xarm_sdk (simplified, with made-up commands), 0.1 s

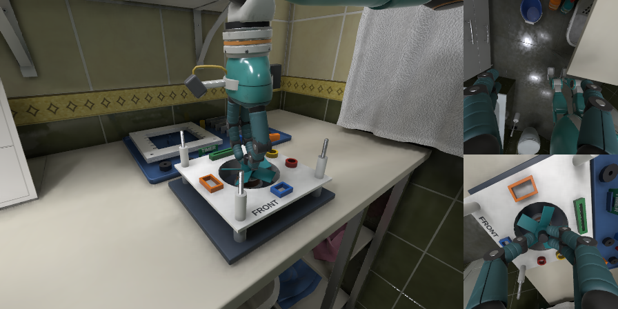R 356 -304 818, 1 -9 -100, 88 -47 5, 19, tips 0 -18 145, 12 17 146, -12 19 147. L 382 269 968, 0 0 -100, 0 -100 0, 126, tips 0 75 145, 12 -74 147, -12 -74 147. Base. Head -46 26. Camera 163 -66 967, 63 -64 -44, -72 -70 0
right.set_servo_cartesian([356.3, -303.7, 818.0, 176.9, 4.2, 61.7])
right.set_gripper_position(125)
right.move_thumb(0.0, -18.0, 145.0)
right.move_index(11.5, 16.7, 146.1)
right.move_middle(-11.5, 18.6, 146.6)
left.set_servo_cartesian([382.4, 268.7, 967.9, 179.8, 0.0, 0.0])
left.set_gripper_position(850)
left.move_thumb(0.0, 75.1, 145.4)
left.move_index(11.5, -74.1, 146.5)
left.move_middle(-11.5, -74.1, 146.5)
base.move(0.0, 0.0, 0.0)
head.move(-45.7, 25.9)

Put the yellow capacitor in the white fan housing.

right.set_servo_cartesian([364.0, -307.0, 835.9, 176.8, 4.0, 62.2])
right.set_gripper_position(134)
right.move_thumb(0.0, -19.0, 145.0)
right.move_index(11.5, 18.1, 146.4)
right.move_middle(-11.5, 18.2, 146.6)
left.set_servo_cartesian([382.4, 268.8, 967.9, 179.8, 0.0, 0.0])
base.move(0.1, 0.0, 0.0)
